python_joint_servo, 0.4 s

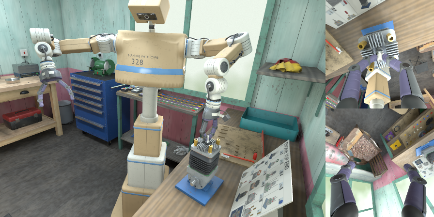R joints 62 71 -46 108 -83 3 15, 405 -372 1212, 30 33 -89, -35 91 22, 120, tips 0 -68 146, 0 68 147. L joints 104 36 -125 89 -63 11 -85, 426 332 1112, 0 0 -100, 68 -73 0, 8, tips 0 12 146, 0 -12 146. Torso joints 744. Base. Camera 1174 189 1519, -93 -8 -36, -11 99 6
right.servo_j([1.086, 1.234, -0.795, 1.881, -1.457, 0.056, 0.269])
right.gripper.move(0.120)
right.move_thumb(0.000, -0.068, 0.146)
right.move_index(0.000, 0.068, 0.147)
left.servo_j([1.810, 0.636, -2.189, 1.551, -1.098, 0.200, -1.483])
left.gripper.move(0.008)
left.move_thumb(0.000, 0.012, 0.146)
left.move_index(0.000, -0.012, 0.146)
torso.move(0.744)
base.move(0.000, 0.000, 0.000)

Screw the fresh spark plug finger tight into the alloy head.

right.servo_j([1.086, 1.232, -0.797, 1.877, -1.458, 0.055, 0.267])
right.move_index(0.000, 0.067, 0.147)
left.servo_j([1.809, 0.635, -2.189, 1.549, -1.099, 0.201, -1.479])
left.gripper.move(0.032)
left.move_thumb(0.000, 0.026, 0.146)
left.move_index(0.000, -0.023, 0.146)
